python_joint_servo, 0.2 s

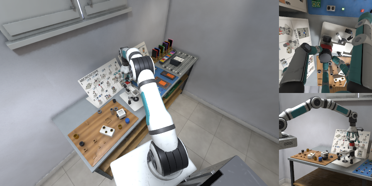R joints 11 57 57 0 66 -161, 749 -129 206, -1 1 -100, -87 50 1, 41, tips 0 -28 146, 111 -36 131, 16 23 146, -17 23 147, -113 -37 129. Torso joints 721. Base. Camera 12 149 904, 58 -31 -75, -48 -88 0
arm.servo_j([0.189, 0.990, 1.002, 0.007, 1.157, -2.815])
arm.gripper.move(0.041)
arm.move_thumb(0.000, -0.028, 0.146)
arm.move_index(0.111, -0.036, 0.131)
arm.move_middle(0.016, 0.023, 0.146)
arm.move_ring(-0.017, 0.023, 0.147)
arm.move_little(-0.113, -0.037, 0.129)
torso.move(0.721)
base.move(0.000, 0.000, 0.000)

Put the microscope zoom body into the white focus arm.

arm.servo_j([0.189, 0.991, 1.001, 0.007, 1.158, -2.780])
arm.gripper.move(0.033)
arm.move_thumb(0.000, -0.024, 0.146)
arm.move_index(0.113, -0.036, 0.129)
arm.move_middle(0.014, 0.019, 0.146)
arm.move_ring(-0.014, 0.019, 0.147)
